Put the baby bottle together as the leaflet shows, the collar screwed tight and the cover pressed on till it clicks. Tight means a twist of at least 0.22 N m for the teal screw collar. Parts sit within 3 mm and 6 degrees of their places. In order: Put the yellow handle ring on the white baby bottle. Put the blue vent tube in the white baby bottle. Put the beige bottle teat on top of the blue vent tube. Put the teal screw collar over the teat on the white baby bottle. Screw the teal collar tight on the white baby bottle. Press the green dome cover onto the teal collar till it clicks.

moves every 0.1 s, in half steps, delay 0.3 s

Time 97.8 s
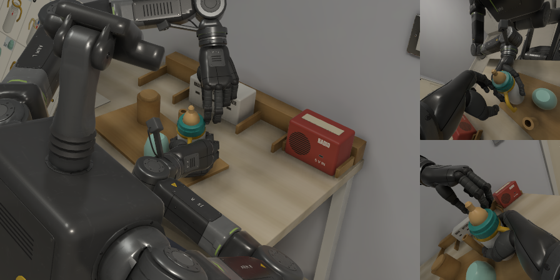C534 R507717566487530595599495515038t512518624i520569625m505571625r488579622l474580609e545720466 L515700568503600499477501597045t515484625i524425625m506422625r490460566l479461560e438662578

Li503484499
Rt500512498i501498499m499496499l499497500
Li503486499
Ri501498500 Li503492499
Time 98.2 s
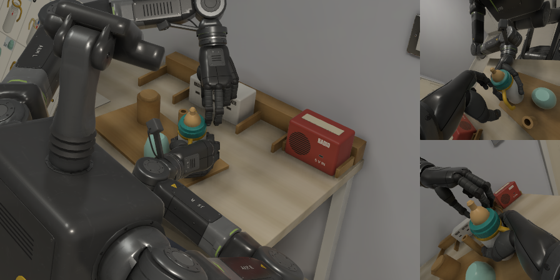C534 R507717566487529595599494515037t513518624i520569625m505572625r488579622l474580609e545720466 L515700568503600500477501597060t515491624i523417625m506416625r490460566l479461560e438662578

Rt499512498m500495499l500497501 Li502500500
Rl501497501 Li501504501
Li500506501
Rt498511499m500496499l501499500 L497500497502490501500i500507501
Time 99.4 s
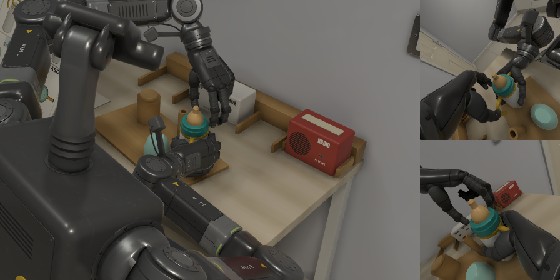C534 R508717566487531594599496515038t513519624i521571625m504572625r488579622l474581609e546720466 L514700568501600501427500568059t515491624i524418626m506416625r490460566l479461560e422661578

Rt498507499i500498500 L501496498499436498500t500495500i500505500e469484492
Rt499506499i500499499 L501496496499458498500i500505500m500505500
Rm501497500 L501496496499480498500t500496500i500503500m500505500
Rt500504500i500501500m501498500r500498500 Lt500496500
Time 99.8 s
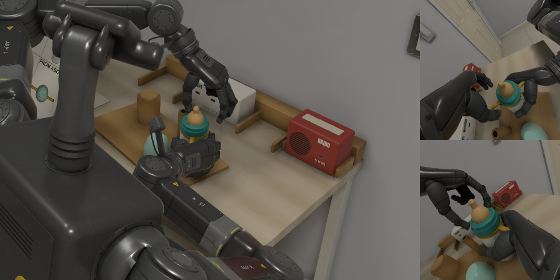C534 R508717566486530594599496516037t512519624i521570625m504572625r488579622l473581609e546720466 L514700568501600501402501522053t515488624i524421626m506419625r490460566l479461560e413659576

Rt499505499i500500501m500497499 Lt500496500m500503500
Rt499507499i500499500 Li500503500
Ri500497500 Lt501489499i500506499m500506499r500500498l500500498
Lt500499500i500500499m501500500r499500500l501500500
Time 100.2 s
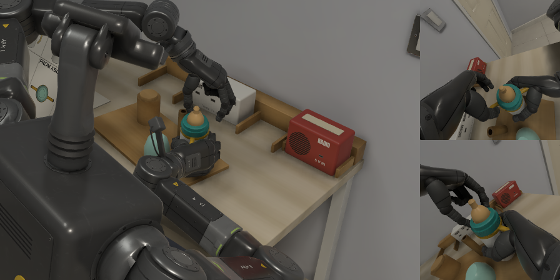C534 R508717566487530594599496515038t513519624i522571625m505572626r488579622l473581609e546719466 L514700568502600500401502513045t515484624i524424626m506424625r490460566l479461560e412658576

Ri500498500 L499498498i500498500m500499500
Ri500499499r500498499 Lr500500501l500500501
Rt499505499
Rt499505500
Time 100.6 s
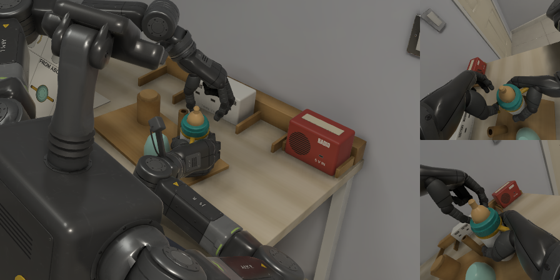C534 R508717566487530594599496515037t513519624i522570625m504572625r488579622l473581609e546719466 L514700568502600500401502513039t515480624i524426625m507426625r490460566l479461559e412658576

Rt498507499 L499498498500504500500t500496500i500501500m500501500
Rt498510499i499497500m500496499 L499498498500512500500t501488498i500505499m500505499r500500498l501500498
L499496498500522500500t500496500i500501500m500501500r500499500l501500500
Rt498509499 L501498496501530502500t500502500i500501500m500501500r500500501
Rt498507499i500498500 L501498496502534501500r500500501l500500501
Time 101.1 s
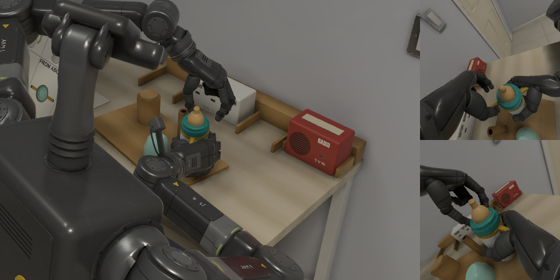C534 R508717566487530594599496516037t513519624i522570624m504572625r488579622l473581609e546719466 L514700568502600500401502515039t515480624i524426625m506425625r490460566l478461560e412658576

Rt499506499i501500500m500498499r501498500l499501500 L501498498502534499500
Rt500504499r500499500l500500499 L499498498500536500500
Rt500504500l501500500 L499496498500536500500e518502503
Rt499505500i500499500m500497499l500499500 L499498496500536500500
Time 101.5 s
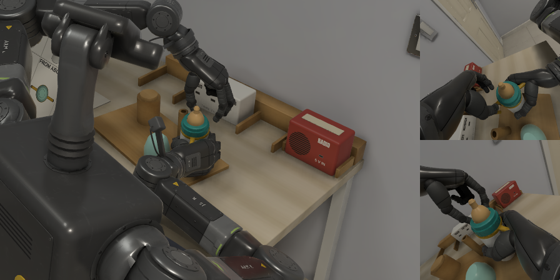C534 R508717566487530594599496515037t512520624i521570625m504572625r487579622l473581609e546719466 L514700568502600501406501534036t515479624i524427625m506427625r490460566l479461560e415660577

Rt499508499i499497500m500496499r500498500l500498500 L501496498502534499500
Rt498509499l500499500 L501498498500534500500
Rt498508499l500499500 L499498498500536500500
Rt498506499i500498499 L499500496501536502500
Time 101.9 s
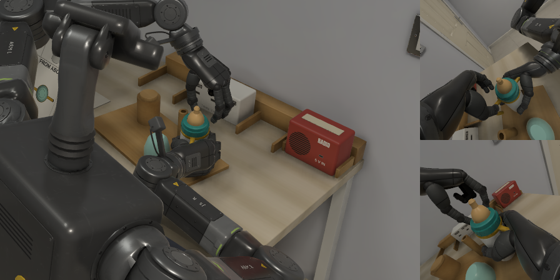C534 R508717566487530594599496515038t513519624i522571625m504572625r487579622l473581609e546720466 L514700568502600500417502556037t515479624i524427625m506427625r490460566l479461560e419661578

Rt499505500i500499500m500498500 L499498498502536501500
Rt500504500i500501500 L501498498502536501500t499500500
Ri500499500m500497499 L499498496500536500500e529496500
Rt500504499i500499500m500498499 L499498496500536500500
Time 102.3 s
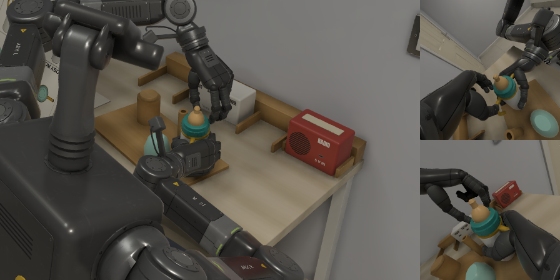C534 R508717566487530594599496515037t512519624i521570625m504572625r487579622l472581609e546719466 L514700568502600500432501574037t516479624i524427625m506427625r490460566l479461560e425662578

Ri500501500m500497499 L497498497501536502500
Ri500501500 L499500496502536501500
Rt501509499i500499500m500496499r500497500 L499500496502536501500
Rt502514498i500496499l500498500 L497500497501532502500
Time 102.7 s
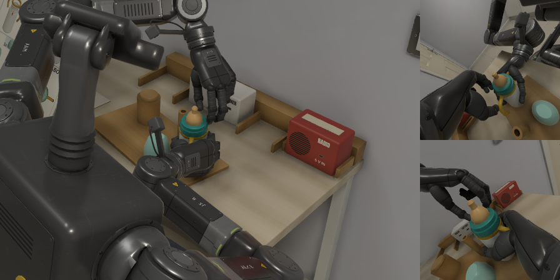C534 R507717566487530594599495516039t512518624i521570625m504572625r488579622l472581609e545720466 L514700568503600500452501588037t515480624i523427625m506427625r490460566l479461560e431661578

Rt502516498i500495499m500495498r500496499 L497500497501526502500i502500500
L497500497501518502500i502500501
Rt502514498i500499500 Li503500501
Rt502513499m500496499
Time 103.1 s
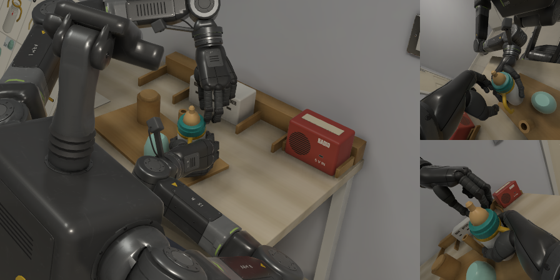C534 R507717566487530594599495516037t511518623i521569624m504571625r488578622l473580609e545720467 L514700568502600500473501596037t515479624i522428625m506427625r490460566l479461560e437662578

Rt502512499i500501500r500497500 Li503499500
Rt502511499m500497499 L493502498i503499500
L499498498500500500500
Li503498500
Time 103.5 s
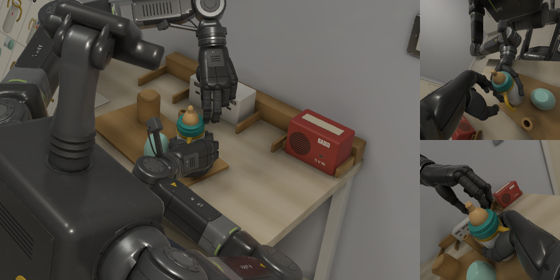C534 R507717566487530594599495515037t511517624i521568624m504571625r488578622l473580609e545720467 L515700568502600500478501598037t515479624i523428626m506427625r490460566l479461560e438662578

Li503498500
Rt502511499
hold
Lt500504500i503494500m500496500
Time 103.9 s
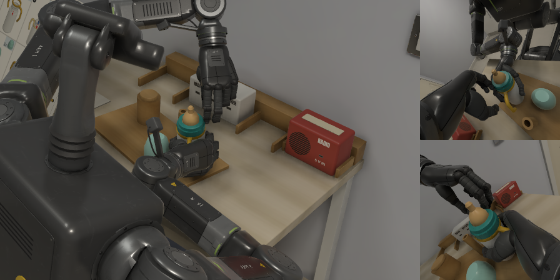C534 R507717566487530594599495515038t511517624i521569624m505571625r488578622l473580609e545720467 L515700568503600500478501597037t515479624i524427625m506427625r490460566l479461560e438662578

Rt503512499 Lt500510500i503487500m500490500
Lt500511500i503483500m500489500
Li503482499m500492500
Li503484499
Rt501511499 Li503485499
Li503485499
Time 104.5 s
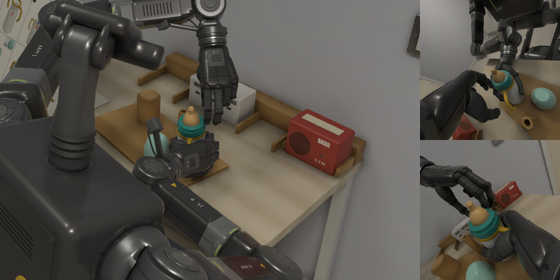C534 R507717566487530595599494515037t512518624i521569624m505571625r488578622l473580609e545720466 L515700568503600500477501597057t515490624i524420625m506416625r490460566l479461560e438662578

Rt500510499
Li504486499
Li504486499
L498498492
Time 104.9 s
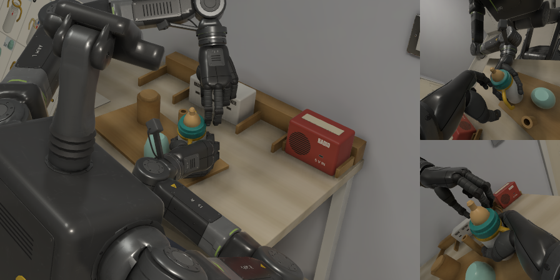C534 R507717566488529595599494515037t513518624i521569624m505571625r488579622l473580609e545720466 L515700568503600500477501597060t515491624i523417625m506415625r490460566l479461560e438662578

Rt499510499 Li503496500
Rr501497499 L497500497501494502500i502502500
L495502497501478502500i501505501
L493502498501456502500i500508501
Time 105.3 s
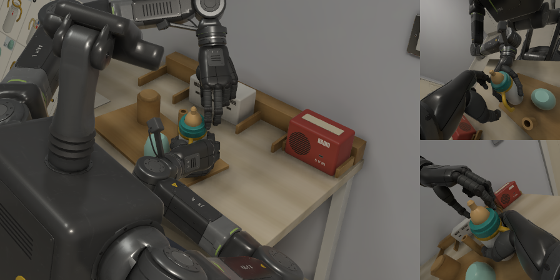C534 R508717566487530595599495515037t513518624i521569624m504571625r487579622l472580609e545720466 L515699568503600500478501597067t515491624i526403624m506415625r490460566l479461560e438662578

L494502500502434499500i499509501
Rt498509499l501498500 L496500501502420499500i499510501e421494500
Rr500498500 L500498500499412498500i498509501
Rt498508499 L501496498498410499500i498504500
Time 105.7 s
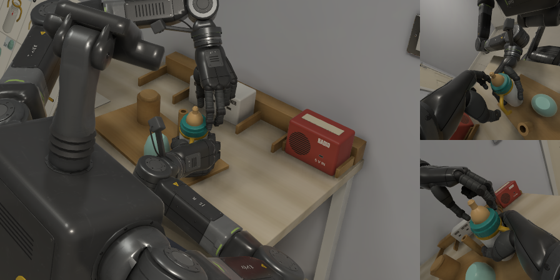C534 R508717566487531594599496516037t513519624i521569624m504571625r488579621l472580609e546719466 L514700568501600500454500589065t515491624i526408625m506415625r490460566l479461560e431663578

L501496496498412499500i499501500e437484491
L501496496499418498500t500496500i499503500m500504500
Ri500500501 L501496496499432498500t500495500i500505500m500505500
L499496498499452498500t500495500m500505500
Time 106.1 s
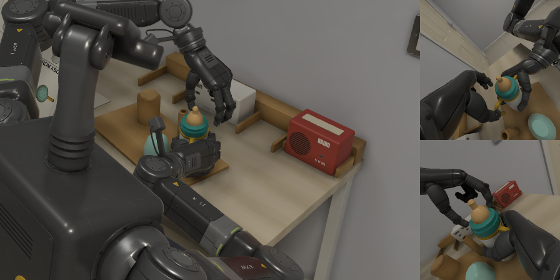C534 R508717566486531594599496516037t513519624i521569624m504572625r488579622l472580609e546720466 L514700568501600500412501547060t515491624i524416625m506415625r490460566l479461560e417660577

Rt499507499 L499496498499474498500t500495500i500505500m500505500
Rt499506499m500498499r500498500 Lt500496500i500504500m500505500
Rt500505500i500500499r500499500l501499500 Lt500496500
Rt500504500r500498500 L501498498t500495500i500503500r500500499l500500499
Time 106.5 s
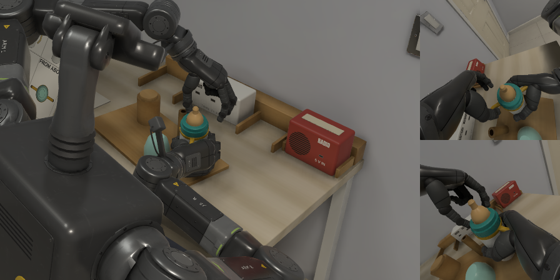C534 R508717566486530594599496516037t513519624i521570625m504572625r488579622l472580609e546720466 L514700568502600500401502514049t515486624i524421625m506421625r490460566l479461560e412658576

Rt500505500m500497499 Lt500501500i500501500r500500499l501500500
Rt498508499i500499500m500496499 Lt500501500r499500500l501500500
Rt499512498i500497500m500495498r500497500l501498500 Lt500501500r500500501l500500501
Lt500499500
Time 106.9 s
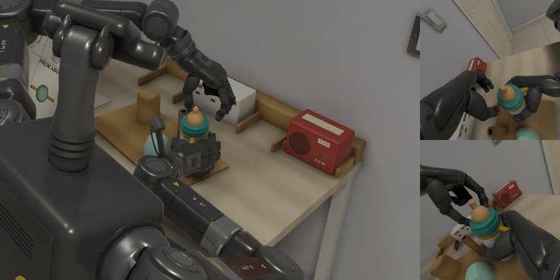C534 R508717566487531594599496516038t513518624i521570624m504572625r488579622l473580609e546720466 L514700568502600500401502513042t515482624i524425625m506425625r490460566l479461559e412658576

Rt498510499i500499500 Li500501500m500501500
Rt498509499m500495499r500496499 L499498496500504500500t500498500r500500499l500500499
Rt497508499 L499498496500512500500t501490499i500505499m500504499r500500498l500500498
Rt498508499m500496499r500497499 L499498498500522500500t500498500i500502500m500502500r500500499l501500500
Rt499507499i499500500m500497499 L501498498501528502500t500491498i500505499m500504499r500500499l501500499
Rt499506499i500501500r500498500 L501498498501532502500t499503501i500499501m500499501r500500501l500500501
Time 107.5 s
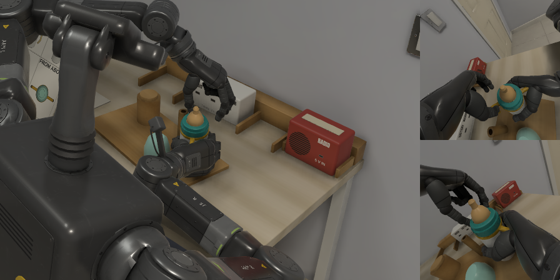C534 R508717566487530594599496516037t513519624i521570625m504572625r488579622l473580609e546720466 L514700568502600500401502515040t515481624i524426625m506426625r490460566l478461560e412658576

Ri500501500 L501496498502532499500m500499501
L499498498502532499500t499506501
Rt498507499i500499500m500496499 L499498498500532500500i500499500e518504503
Rt498509499i500498500 L499498498500532500500
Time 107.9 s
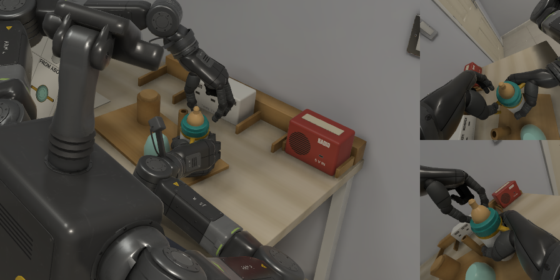C534 R508717566487530594599496516037t513519624i521571625m504572625r488579622l473580609e546720466 L514700568502600500406502533033t515476624i524429625m506428625r490460565l479461559e415660577

Rr501497500 L499498498500532500500t500499500
Rt498508499 L499498496500532500500
Rt498507499i499500500 L501498496501532502500
Rt499506499m500497499 L501498498502532499500
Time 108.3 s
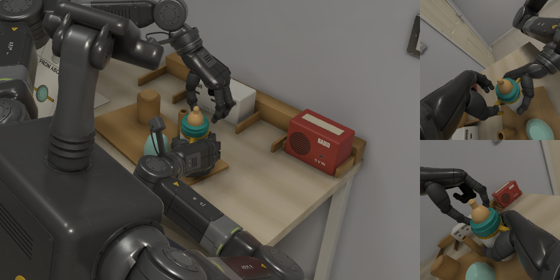C534 R508717566487530594599496516037t513519624i521570625m504572625r488579622l473580609e546719466 L514700568502600500415502553039t515481625i524427626m506427626r490460566l478461560e418661578

Rt499505500i500501500 L501498498502534499500e530496502
L499498498500532500500t500498500
L499498498501532502500
Ri500499500r500498499 L499500498501532502500t500498499
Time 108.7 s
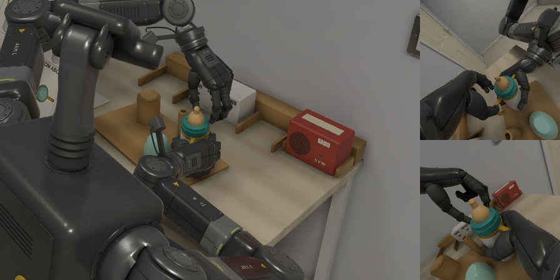C534 R508717566487531594599496515037t513519624i520571625m504572625r488579622l473580609e546719466 L514700568502600500429501570038t515480625i524427626m506427626r490460566l478461560e423662578

L499500496500532500500i500501499
L499498496500532500500i500502499
L499498496502532499500t499499500
L499498496502534501500t499500500i501501500
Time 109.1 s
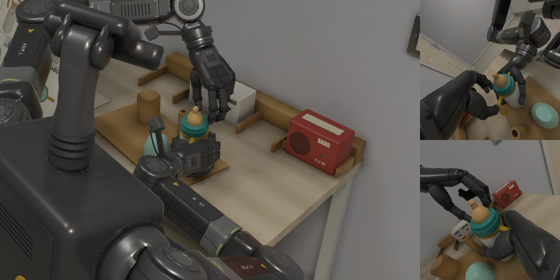C534 R508717566487530594599495516039t512518624i521571625m504572625r488579622l473580609e546720466 L514700568502600500446501584038t515479624i523426626m506427626r490460566l478461560e429662578

Rt500507499 L497498497502534501500
Rt500508499i500499500l500498501 L497500497501530502500t500501500i502501500
Rt501510499m500497499 L497500497501522502500
Rt502515498i500497499m500496498 L497500497501514502500
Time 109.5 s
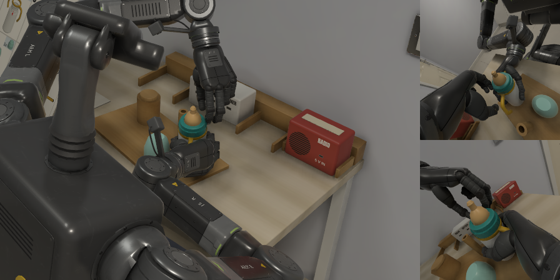C534 R507717566487530594599495516039t511517624i521571625m504572625r488579621l473580609e545720466 L514700568503600500465501594036t515478624i523427625m506427626r490460566l478461560e435662578

Rt503516498i500497499l499500500
Li503500501
Rm500495499r500497500
Rl499498500
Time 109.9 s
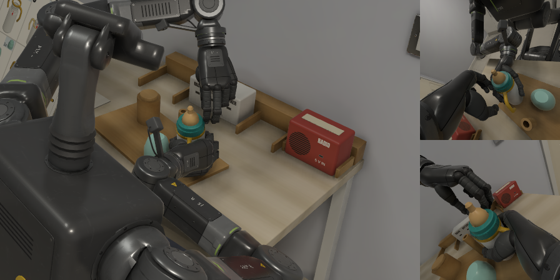C534 R507717566487530594599495516038t511517624i521569624m504571625r488579621l474580609e545720467 L515700568503600500478501598037t515479624i523428625m506427626r490460566l478461560e438663578

L499498498500500500500
hold
Rt503515498 Li503499500
Rl500498500 L497498497
Li502499500
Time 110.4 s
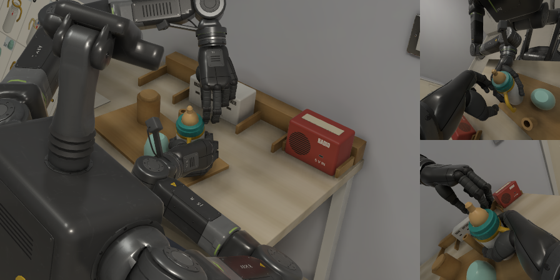C534 R507717566487530594599495515037t511518624i521568624m504571625r488579622l473581609e545720467 L515700568503600500478501597037t515479624i524428626m506427626r490460566l478461560e438663578

Rt503514498m500496498 Lt500505501i502494500m500495500
Rt503512498r499497500l499498501 Lt500511501i502486500m500489500
Rt502512499i500500501 Lt500511500i502483499m500489499
Li502482499m500493500
Ri500499500l499500500 Li503483499
Rt501511499i500499499m500496499 Li503485499
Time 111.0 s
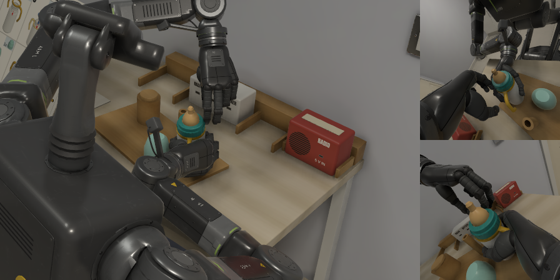C534 R507717566487530595599495515036t512518623i521568624m505571625r488579622l473581609e545720466 L515700568503600500478501597049t515486625i524424625m506420626r490460566l478461560e438663578

Rt500509499i500500499m500497499 Li504485499
Ri500501500r500497500l500499500 Li504485499
Rt500511499i500499500m500496499l501499500
Rt500513498i500498500m500495499 Li504487499
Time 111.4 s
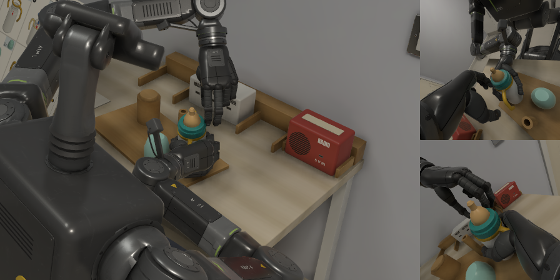C534 R507717566488529595599494515037t513518624i521568624m505572625r488579622l472581609e545720466 L515700568503600500478501597060t515491624i523418625m506415626r490460566l478461560e438663578

Rr500496499
Li502501500
Rt500511499i500499500 L498500499502492501500i501504501
L496502499501474502500i500507501
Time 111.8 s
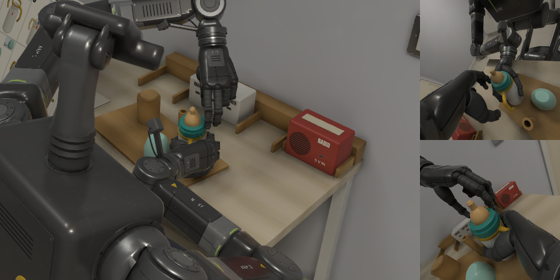C534 R507717566487530595599495515036t513519624i521569624m505572625r487579622l473581609e545720466 L515699567503600499478501598067t515491624i525404624m506415626r490460566l478461560e438663578

Rt499510499r501497500 L494502500501450502500i500508502
Rt499509499i500499500m500496499 L494502500500430500500i499510501
Rt498507499i500501500m500497499 L496500499500416500500i499511501e421494500
Rt499506499m500498499r500498500 L499498498499412498500i499507500
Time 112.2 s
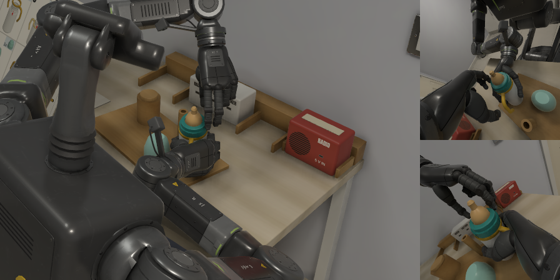C534 R508717566487531594599496515036t513519624i521569625m505572625r487579622l473581609e545719466 L514700567502600500468501595066t515491624i526405624m506415626r490460566l478461560e434663578

Rm500497499 L501496498499410498500i499502500
L501496496499410498500e439482490
Rt498508499i500498500m500496499r500497499 L501496496499420498500t500495500i499505500m500505500
Rt498509499m500495499 L501496496498434499500
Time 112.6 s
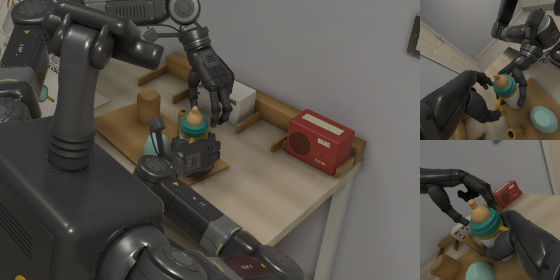C534 R508717566486531594599496516037t513519624i521571625m505572625r488579622l473581609e546719466 L514700568501600501423501564061t515491624i525416625m506415626r490460566l478461560e419662578

L501498498498456499500t500495500i500505500m500505500
L499496498499478498500t500496500i500505500m500505500
Rt499507499i500499500m500497499 L499496498t500496500m500505500
Rt499506500i500501500m500498499r500499500 Lt501500500i499500500m500501500
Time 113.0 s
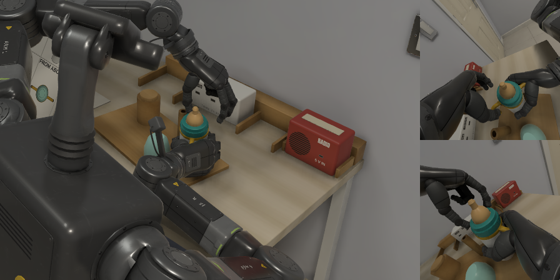C534 R508717566486530594599496516037t512519624i521570625m505572625r488579622l473581609e546719466 L514700568502600500402502519052t515487624i524421625m506419626r490460566l478461560e413659576

Rt500505500l501500500 Lt501493500i500503500m500504499r500500499l501500499
Rt500504500 Lt500499500i500501500m500501500r500499500l501500500
Lt500495500i500503500m500503500
Rm500497499 Lt500501500i500499500m500499500r500500501
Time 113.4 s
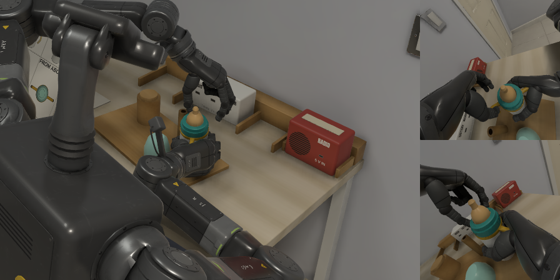C534 R508717566486530594599496516038t512519624i521571625m505572625r488580622l473581609e546719466 L514700568502600500401502513046t515484624i523424625m506423626r490460566l478461560e412659576

Rt499505499i500499500
Rt499506499l499500500 Lt500499500i500501500m500501500
Ri500498500m500496499 L499498498500506500500t500495499i500503499m500503499r500500499
Rt498507499r501498500 L499498498501516502500t500499500i500502500m500501500
Rl500499500 L501498498501526502500t500493499i500503500m500503499l500500499
L501498498500532500500t500501501i500500501m500500501l499500500
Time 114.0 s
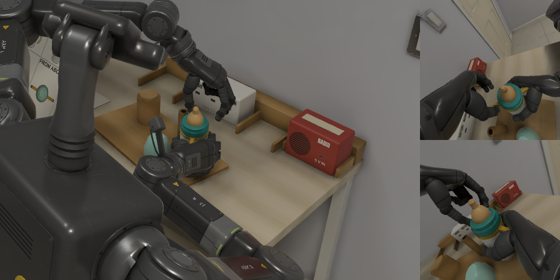C534 R508717566486530594599496516038t513519624i521571625m505572625r487580622l473582609e546719466 L514700568502600500401502514040t515481624i524426625m506426625r490460566l479461560e412659576

Rt499506500 L499498496500534500500l499500500
Rt499505500i500499500 L499498498502536499500i500499500r500500501l500500501
Rm500497499 L499498498502536499500t499502500l501500500
Rt500504500i501500500m500498500r500499500 L501498498500536500500t499501500e518504503
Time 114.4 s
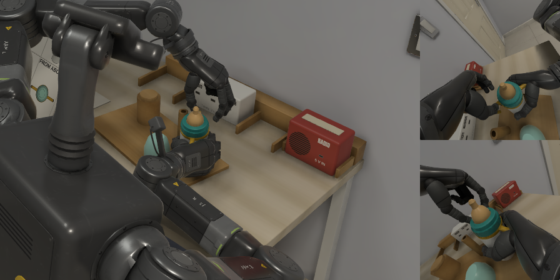C534 R508717566486530594599496516037t513519624i521571625m505572625r488580622l472581609e546719466 L514700568502600500405502531035t516477624i524428626m506428625r490460566l478461559e415660577

Rt500503500i500501500m500499500 L499498498500534500500
Rt501502500 L501498498500534500500
Ri500501500r499500500l500501500 L501498496502536499500t499499500
Rm500497499r499499500 L499498498502536499500t499499499
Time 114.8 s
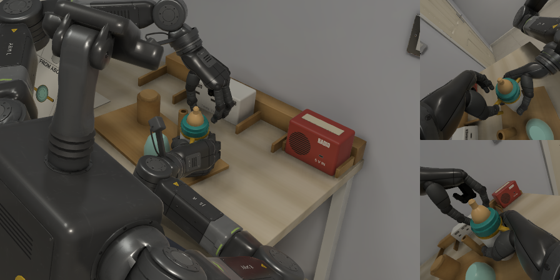C534 R508717566487531594599496515038t513519624i521571625m505573626r488580622l472581609e546719466 L514700568502600500415502553038t515480625i524428625m506427626r490460566l479461560e418661578

Rt499503500i500499500l500499500 L499498498501536502500
Rt499504499i500498500l500499500 L499498498501536502500t499499499
Rt499505499r501498499 L501498496501536502500t499498500e534498501
Rm500496499r501497499 L499498496502536499500
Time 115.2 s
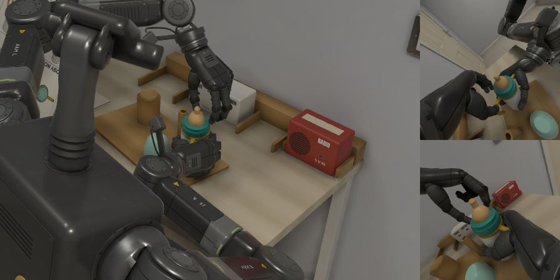C534 R508717566487531594599496515039t514518624i521573625m505573626r487580622l472582609e546719466 L514700568503600501430501571038t515480624i524427625m506427626r490460566l479461560e424663578

L499498496500536500500
Rr500498500 L499498496500536500500
Rt499506500 L499500498501536502500t501501500i501500500
L499500496502536501500
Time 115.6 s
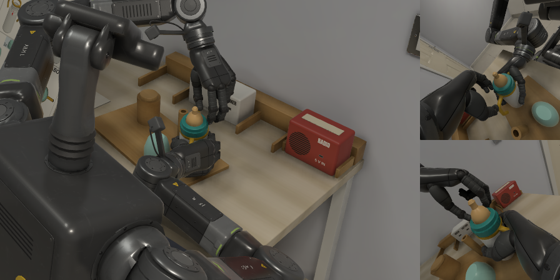C534 R507717566486530594599495516038t513518624i521571625m505572626r488580621l472581609e546720466 L514700568502600501449501586037t514479624i523427625m506427626r490460566l479461560e430663578

L497500497502530501500i502500500e526496497
L497500497501522502500
L495500497501514502500
Rt503510499i500499500l500499500
